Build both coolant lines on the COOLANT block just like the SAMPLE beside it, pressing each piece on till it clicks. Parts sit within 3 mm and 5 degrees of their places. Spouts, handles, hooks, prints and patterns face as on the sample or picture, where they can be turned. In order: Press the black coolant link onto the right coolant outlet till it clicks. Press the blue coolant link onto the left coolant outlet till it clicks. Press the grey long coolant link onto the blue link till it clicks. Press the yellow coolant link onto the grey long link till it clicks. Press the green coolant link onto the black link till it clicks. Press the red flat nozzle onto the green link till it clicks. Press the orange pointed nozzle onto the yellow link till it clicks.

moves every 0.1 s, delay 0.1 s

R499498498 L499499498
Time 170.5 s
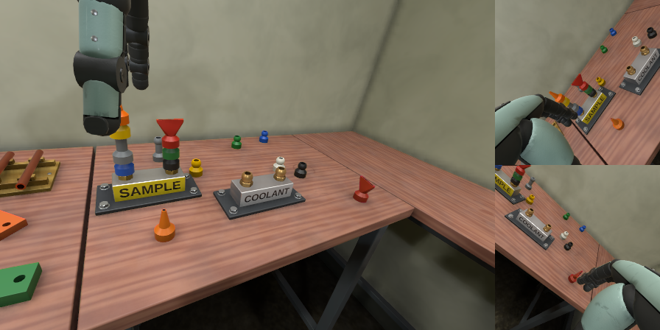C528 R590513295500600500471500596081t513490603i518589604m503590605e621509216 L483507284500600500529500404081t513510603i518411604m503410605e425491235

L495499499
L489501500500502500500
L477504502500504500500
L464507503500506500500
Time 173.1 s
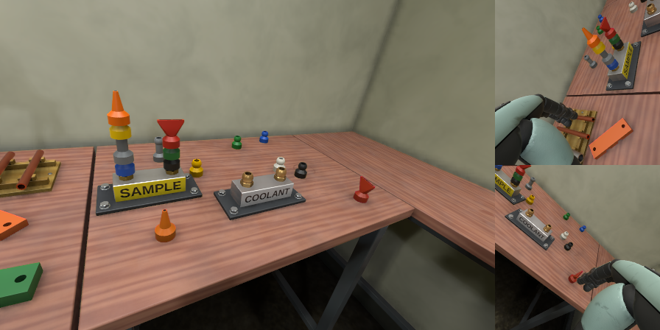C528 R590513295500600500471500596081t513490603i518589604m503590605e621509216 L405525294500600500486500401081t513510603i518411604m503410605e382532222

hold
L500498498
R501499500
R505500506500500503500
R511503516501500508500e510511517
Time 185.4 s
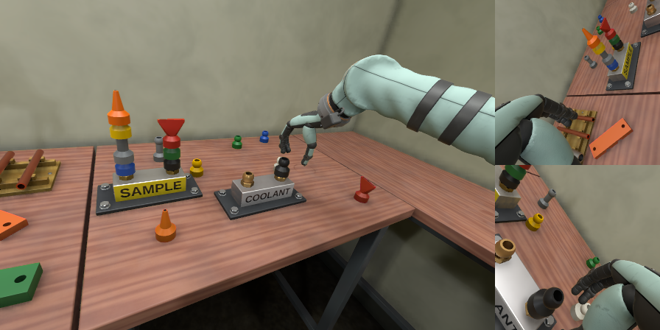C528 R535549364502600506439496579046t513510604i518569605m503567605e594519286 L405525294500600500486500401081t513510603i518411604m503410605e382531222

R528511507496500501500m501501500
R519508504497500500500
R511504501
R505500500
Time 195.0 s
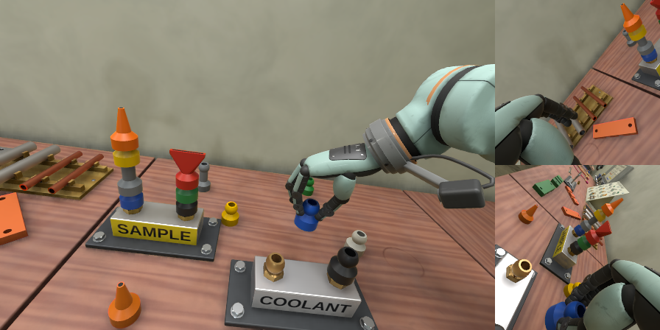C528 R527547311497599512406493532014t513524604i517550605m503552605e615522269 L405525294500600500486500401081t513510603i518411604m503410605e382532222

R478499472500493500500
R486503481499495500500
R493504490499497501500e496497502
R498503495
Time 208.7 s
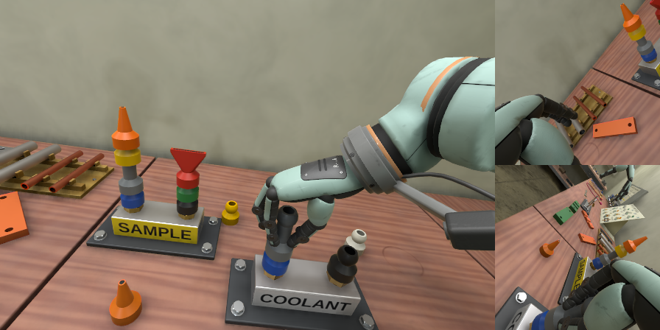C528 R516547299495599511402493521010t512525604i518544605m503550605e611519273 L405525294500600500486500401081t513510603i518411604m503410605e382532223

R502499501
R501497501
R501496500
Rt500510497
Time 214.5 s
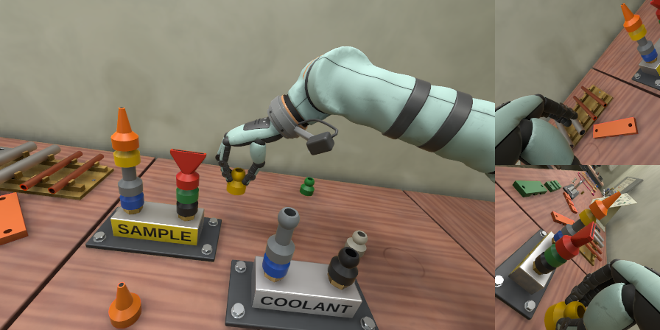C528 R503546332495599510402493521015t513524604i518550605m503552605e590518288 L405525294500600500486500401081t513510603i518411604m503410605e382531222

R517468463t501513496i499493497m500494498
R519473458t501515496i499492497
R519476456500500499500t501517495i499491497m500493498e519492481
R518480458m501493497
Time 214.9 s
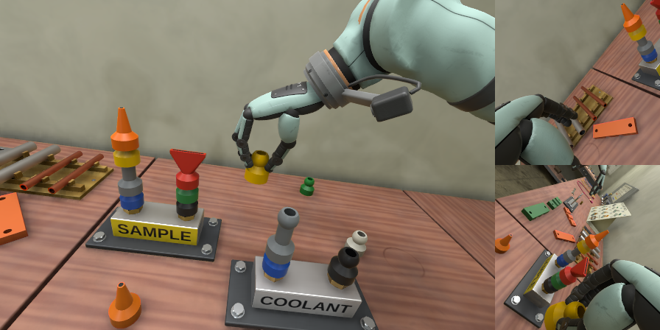C528 R509532316495599511402492521015t513524604i518550605m503552605e598513280 L405525294500600500486500401081t513510603i518411604m503410605e382531222

R516489464
R513499471t501516495
R508505482
R503507492
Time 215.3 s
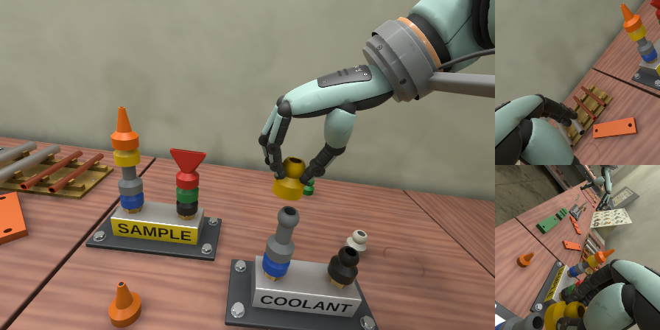C528 R516527301495599511402493521014t513524604i518550605m504552606e606512273 L405525294500600500486500401081t513510603i518411604m503410605e382531222

R501505498t500513496i500492497m500494497
Rt500511497i500494498
Rm500494498
hold
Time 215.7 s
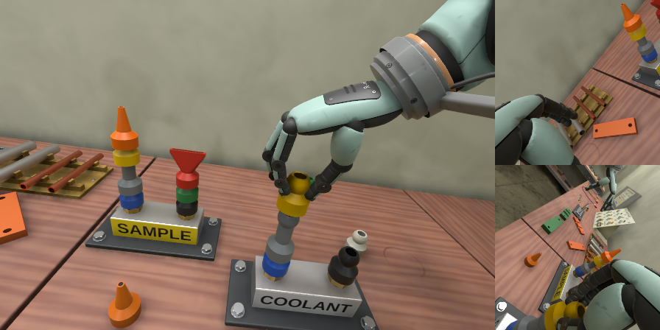C528 R517530299495599511402493521014t513524604i518550605m504552605e608513272 L405525294500600500486500401081t513510603i518411604m503410605e382531222

hold
R500501498501500499500
R499504498502500498500
R500506498
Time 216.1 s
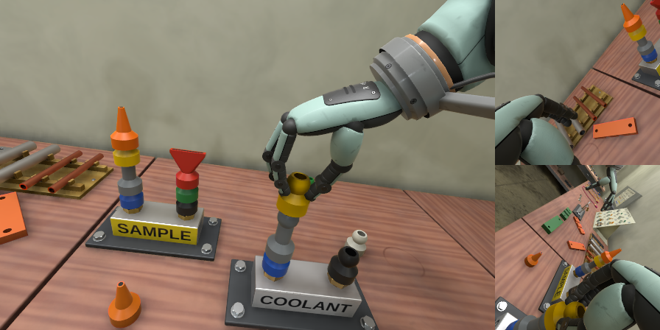C528 R517530299496599511402494521015t513524604i518550605m504552606e608513272 L405525294500600500486500401081t513510603i518411604m503410605e382531222

R500507498
R501507499
R501507499
R500506499
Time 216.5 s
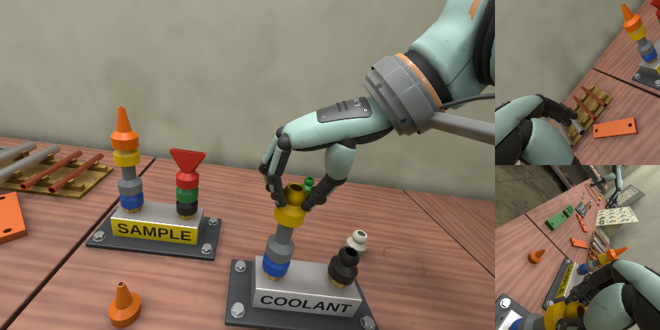C528 R517533298497599512402495521015t513524604i518550605m504552606e608514272 L405525294500600500486500401081t513510603i518411604m503410605e382531222

R500505499
R501505499t501513496i499493497m500494497
R501507499t502515495i499492497m500493497
Rt502517495
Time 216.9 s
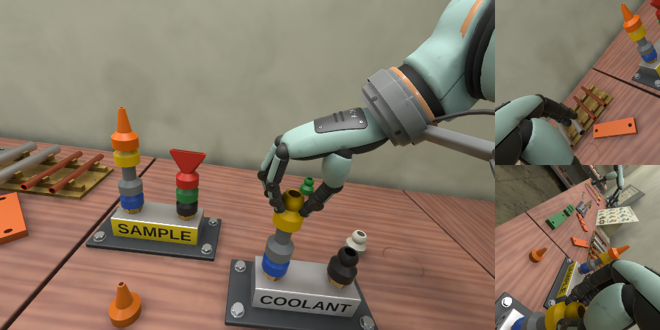C528 R517535299497599513402494521015t512524604i518550605m503552605e609515272 L405525294500600500486500401081t513510603i518411604m503410605e382532222

R500507500t502516495m501494498
Rt502510498i500495499m501496499
R501507500t501506499i500497500m501497500
hold
R501504500
R501501500
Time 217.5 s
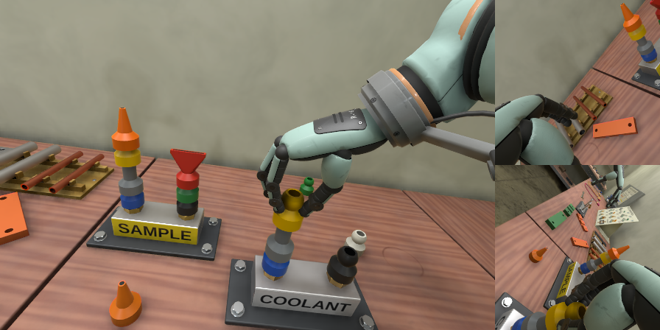C528 R517535299497599513402494521015t512523604i518550605m504553605e609515273 L405525294500600500486500401081t513510603i518411604m503410605e382532223

R501499499i500497499
R501497499
Rt501508498i500497498m500496498
Rt501509498i500496498
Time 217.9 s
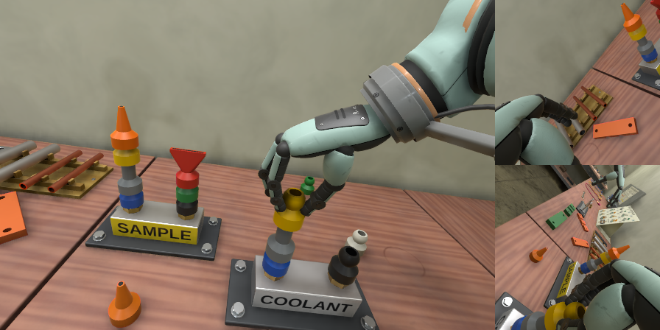C528 R517535298497599512402495521015t513523604i518550605m504552606e609515272 L405525294500600500486500401081t513510603i518411604m503410605e382531222

R500497499501500500500t501510497i499495498
R500497499t501512497i499494498m500495498
Rt500513497i499493498
Rt500510497i500495498
R500498499t500503499i500498499m500499499
R500499499t500499500i500501500m500501500
R501498499t500498500i500502500m500502500
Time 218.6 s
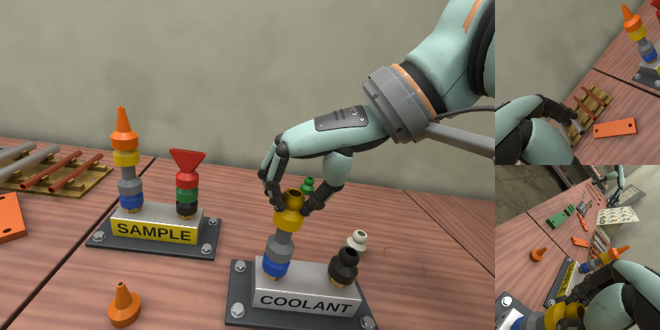C528 R517535299497599513402495521016t513523604i518550605m503553605e608515272 L405525294500600500486500401081t513510603i518411604m503410605e382531222

R501497499t500498500i500502500m500502500
R500496499t500497500i500503500m500503500
R500495499t500495500i500508500m500507500
R500491499t500490500i500513500m500511500
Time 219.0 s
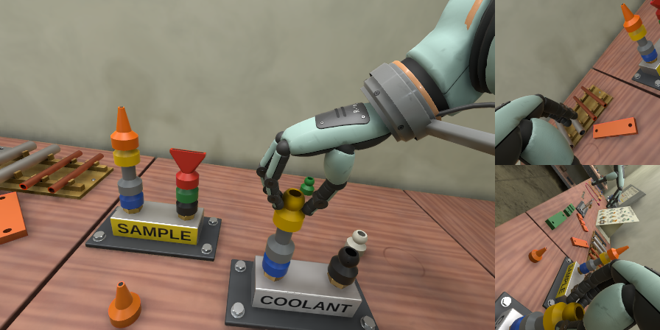C528 R517534299497599513402495521021t513520604i518553605m503555606e608515272 L405525294500600500486500401081t513510603i518411604m503410605e382531222

R501488500t500490500i500514500m500512500
R506488509500502500500t500493500
R510491521500505500500
R515501533500507500500
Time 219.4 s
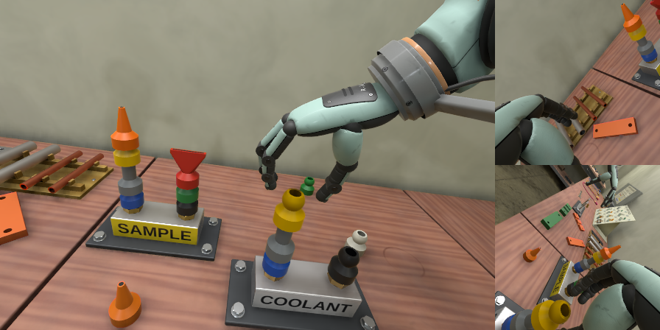C528 R518530302498599513403495523044t513511605i518567605m503568606e608514273 L405525294500600500486500401081t513510603i518411604m503410605e382531222

R519511541500509501500
R521518544500510501500
R520520545500510500500
R520519544500509500500
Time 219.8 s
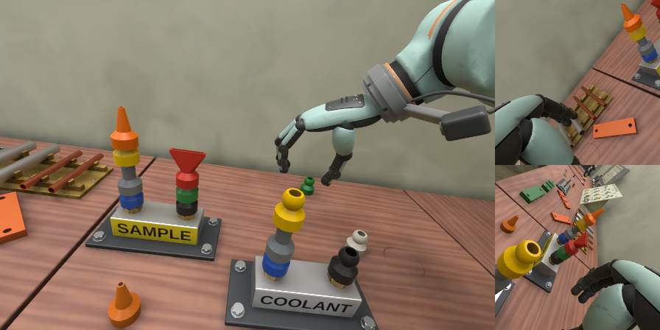C528 R526535320498599512407494536045t513510605i518568605m503568606e609517273 L405525294500600500486500401081t513510603i518411604m503410605e382531222

R519519544501509501500
R519520544501510500500
R520520544500510500500
R520520544501509500500
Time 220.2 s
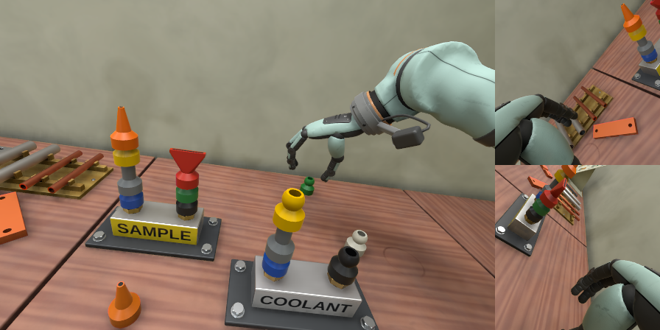C528 R535545340499599512413494549045t513510605i518568605m503569606e608521276 L405525294500600500486500401081t513510603i518411604m503410605e382531222

R519520543501509500500
R518520542501510501500e487507514
R517520540501509501500e485505514
R515518533501508500500e486508514
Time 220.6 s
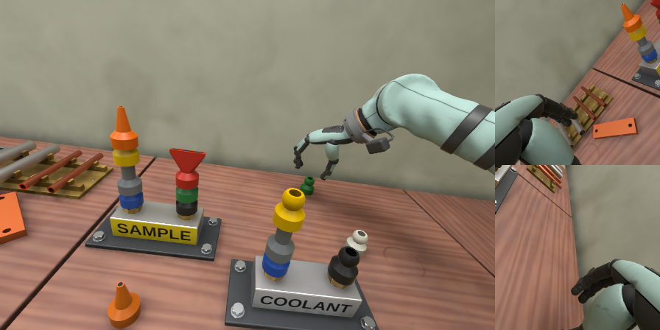C528 R543554359500599511421493560045t513510605i518568605m503569606e604525281 L405525294500600500486500401081t513510603i518411604m503410605e382531222

R511516524501506500500e488508512
R506513514501504500500e492507508
R503508506501503500500
R501503501
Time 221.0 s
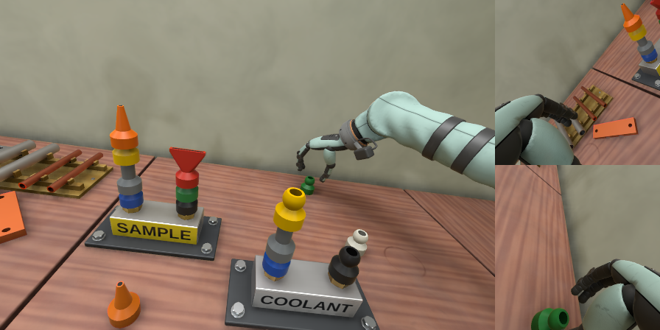C528 R548561369501599511426493566045t513510605i518568605m503569606e601527285 L405524293500600500486500401081t513510603i518411604m503410605e382531221

hold
hold
hold
R499504499t500504500i500497501m500497500
R499509498t500506500i500495501m500495500
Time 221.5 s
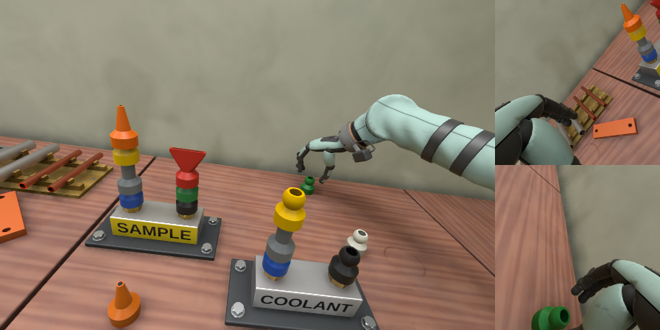C528 R548562369501599512426493567045t513510605i518568605m503569606e601528285 L405524293500600500486500401081t513510603i518411604m503410605e382531222

R500510498t500506500i500495500m500494500
R500509499t500505500i500494500m500494500
R500506499t500504500i500493500m500494500
R500503499t500504500m500494500
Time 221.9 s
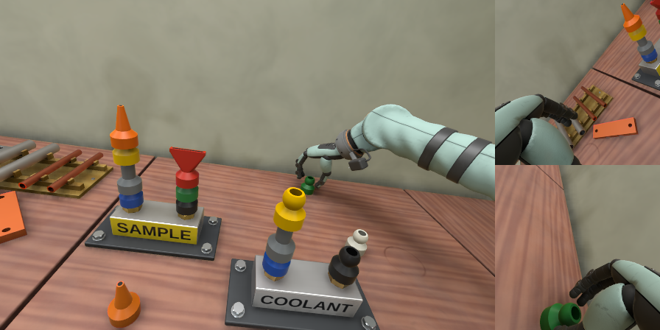C528 R548567369501599512426493567034t513516605i518563605m503563606e602529285 L405524293500600500486500401081t513510603i518411604m503410605e382531222

Rt500504500i500494500m500494500
R500499498t500504500i500493500m500494500
Rt500504500i500493500m500494500
Rt500505500i500493500m500494500
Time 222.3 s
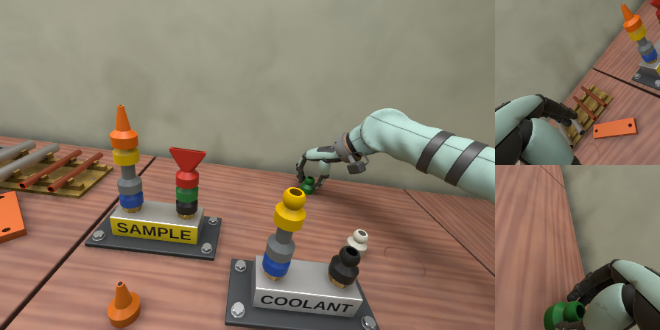C528 R548568369501599512426493567023t513520605i518555606m503556606e602530285 L405524293500600500486500401081t513510603i518411604m503410605e382531222

Rt500505500i500493500m500494500
Rt500503499i500496499m500498499
Rt501510497i499493497m500497498
Rt501517495i499490496m500496497
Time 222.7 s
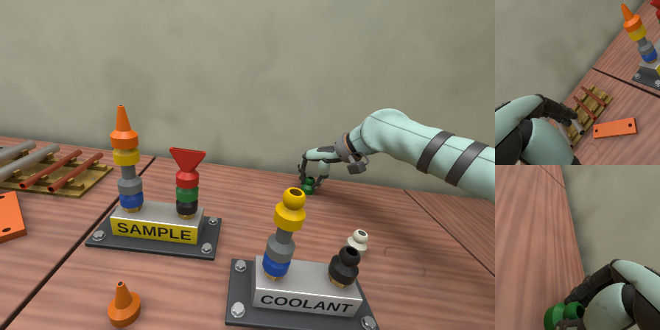C528 R548568369501599512426493567017t513521605i518550607m503551606e602530285 L405524293500600500486500401081t513510603i518411604m503410605e382531222

Rt501516495i499492496
Rt501512496i500494497
R500497499t501511497
R500493499i500493498
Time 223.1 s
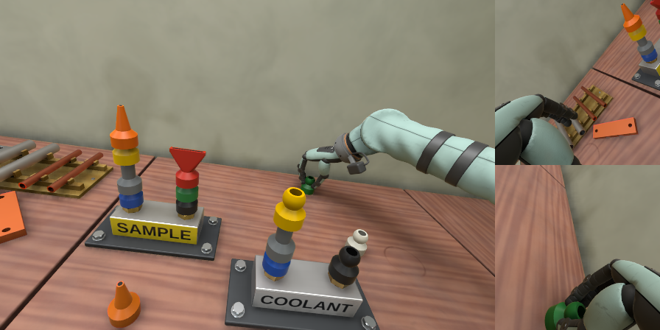C528 R548568369501599512426493567015t513524604i518550605m503552605e602530285 L405524293500600500486500401081t513510603i518411604m503410605e382531222

R499487498500499500500
R493477496499496499500
R485469494497494499500
R476466491497492500500
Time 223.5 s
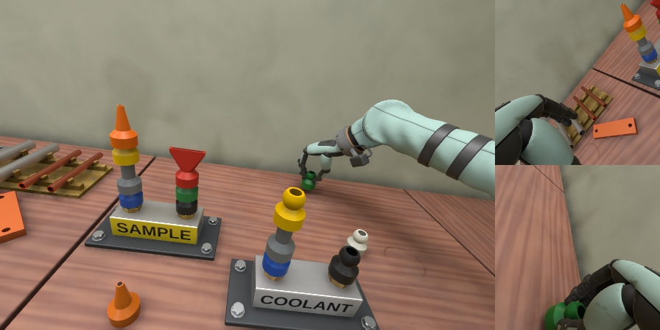C528 R546563369501599511424493565015t513523604i518549605m503552605e600528286 L405524293500600500486500401081t513510603i518411604m503410605e382531221

R470466488497491500500
R467467487497490500500
R467468487497490500500e468486510
R468470488497491500500
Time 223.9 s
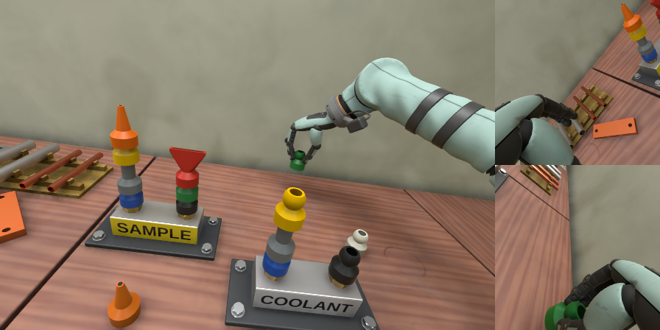C528 R534548364500600506416497554015t513523604i518549605m503552605e591523289 L405524293500600500486500401081t513510603i518411604m503410605e382531222

R471472488497492500500
R476478490497494499500
R482482493498495500500
R488487495499496500500e479504506
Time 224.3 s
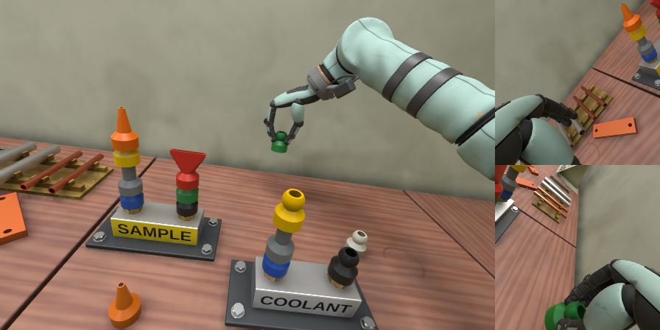C528 R521537360500600501410500544015t513523604i518549605m503552605e578518292 L405525294500600500486500401081t513510603i518411604m503410605e382531222

R494491496
R498496497
hold
hold
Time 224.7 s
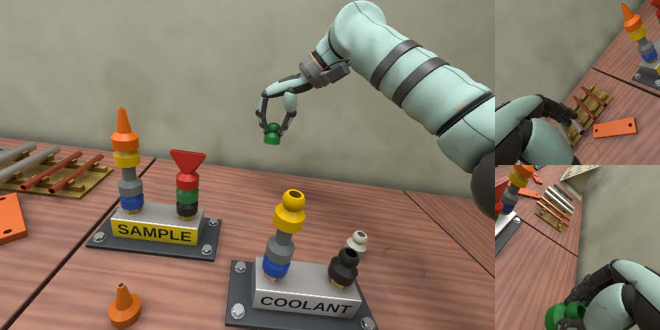C528 R517534359500600500409500541015t513523604i518549605m503552605e574519293 L405525294500600500486500401081t513510603i518411604m503410605e382531222

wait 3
R501499498
hold
R501499498
hold
hold
B499500499
B493503493
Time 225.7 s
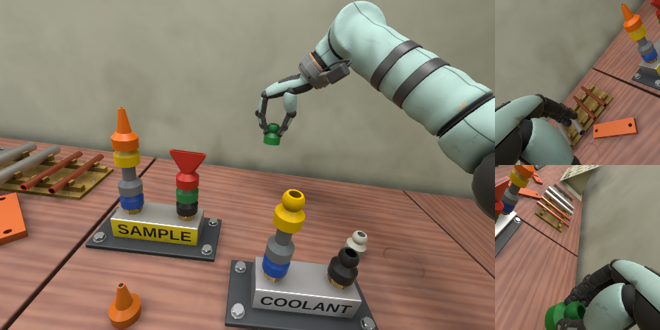C528 R517534359500600500409500541015t513523604i518549605m503552605e574519293 L405525294500600500486500401081t513510603i518411604m503410605e382531222

B482508483
B469513471
B458518461
B451522453
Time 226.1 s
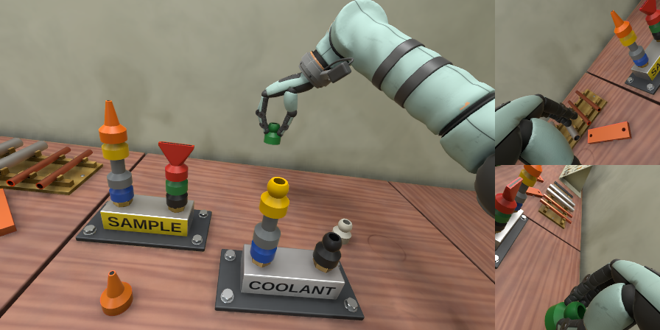C529 R518534358501600500409501541015t513523604i518549605m503552605e575518291 L406525293500600499486499401081t513510603i518411604m503410605e382531219

B447524449
B447525449
B450523452
B456520457
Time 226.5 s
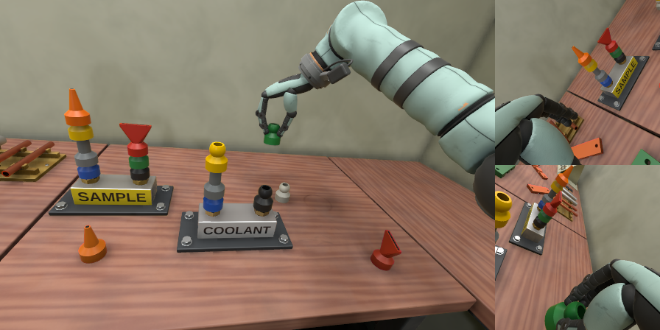C528 R517534359500600500409500541015t513523604i518549605m503552605e574519294 L405525294500600500486500401081t513510603i518411604m503410605e381532222

B465516466
B476510477
B488504489
hold
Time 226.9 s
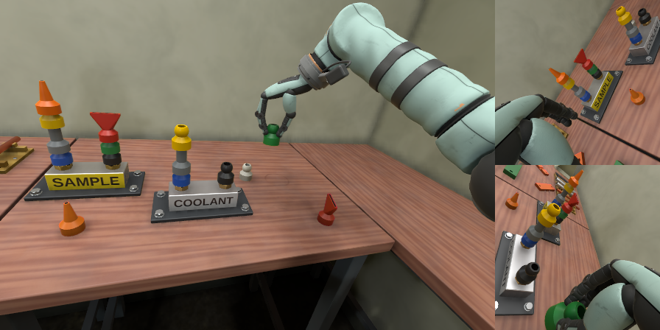C528 R517534360500600501409500541015t513523604i518549605m503552605e573519295 L405525294500600500486500401081t513510603i518411604m503410605e382532223

hold
hold
hold
hold
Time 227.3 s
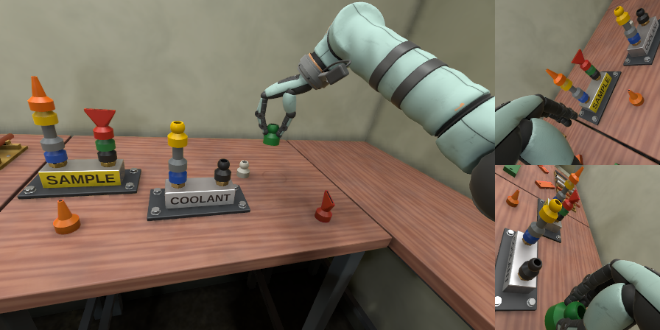C528 R517535359500600500409500541015t513523604i518549605m503552605e574519293 L405525294500600499486499401081t513510603i518411604m503410605e382531221

hold
hold
hold
hold
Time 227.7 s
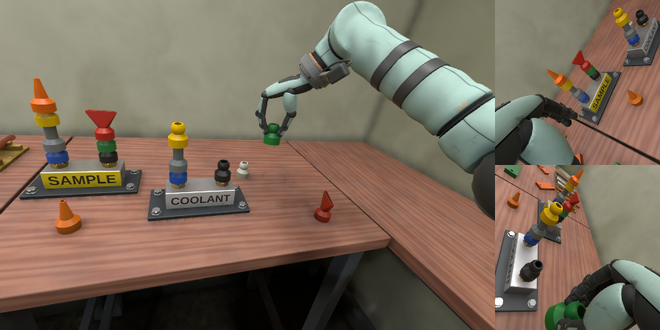C528 R517534359500600500409500541015t513523604i518549605m503552605e574519294 L405525294500600500486500401081t513510603i518411604m503410605e382532222

R500491497
R498485496501500500500e487501503
R487489493502500501500e490501502
R475498489503500501500e495503501
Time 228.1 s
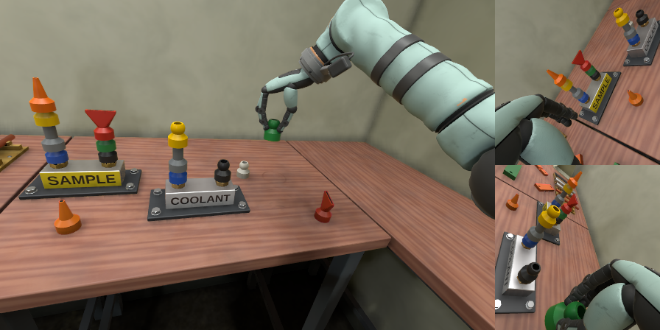C528 R517531358500600501409500541015t513523604i518549605m503552605e572518294 L405525294500600500486500401081t513510603i518411604m503410605e382532222

R466508484505500501500e500504502
R462516482505501502500
R467519485505501502500t502513497i499492497m501494498
R475519488504500501500t502515496i499491496m501494497
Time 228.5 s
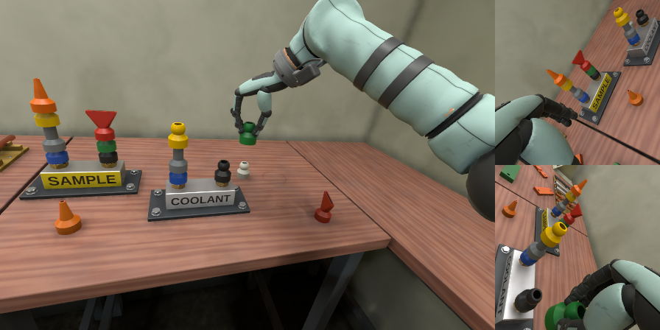C528 R503535353499600507409496541015t513523604i518549605m503552605e573519294 L405525294500600500486500401081t513510603i518411604m503410605e382532222

R485515492502500501500t503516495i499490496m501493497
R494509496501500501500t502514496i499492497m500494497
R499504498t502515496i499491497
hold
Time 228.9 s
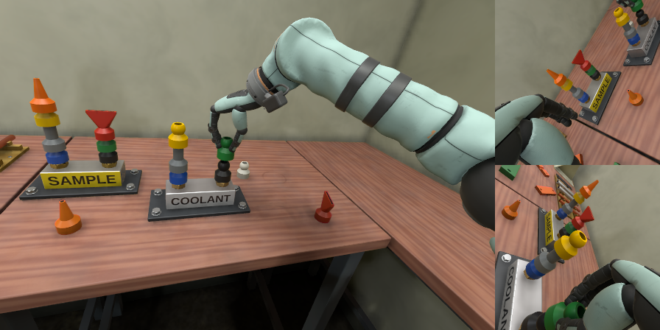C528 R495542350498599511409493541014t513523604i518549605m504552605e574522295 L405525294500600500486500401081t513510603i518411604m503410605e382532222

hold
hold
Rt501511497i499493497m501495498
R501499499
